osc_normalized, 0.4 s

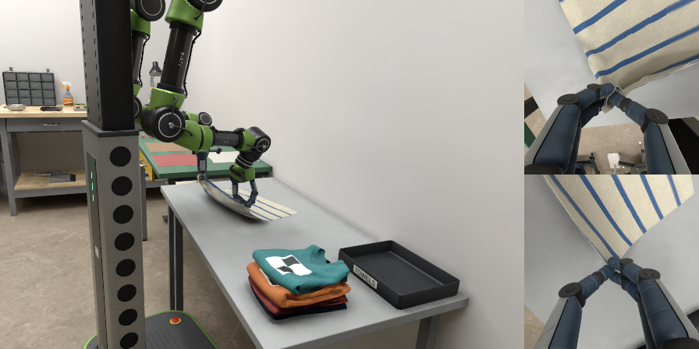R 303 -179 891, 24 0 -97, 88 -42 22, 0, tips 0 -5 146, 12 3 148, -12 3 147. L 304 187 891, 3 0 -100, -41 -91 -2, 0, tips 0 5 143, 12 -5 146, -12 -6 145. Base. Camera -432 -1315 1372, 55 79 -27, 83 -56 5

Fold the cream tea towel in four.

[0.006, 0.007, -0.004, 0.000, 0.000, 0.000, 1.00, 0.000, 0.000, 0.000, 0.000, 0.000, 0.000, 0.000, 0.000, 0.000, 0.004, 0.000, -0.003, -0.009, -0.009, 0.000, 1.00, 0.000, 0.000, 0.000, 0.000, 0.000, 0.000, 0.000, 0.000, 0.000, 0.000, 0.000, 0.000]
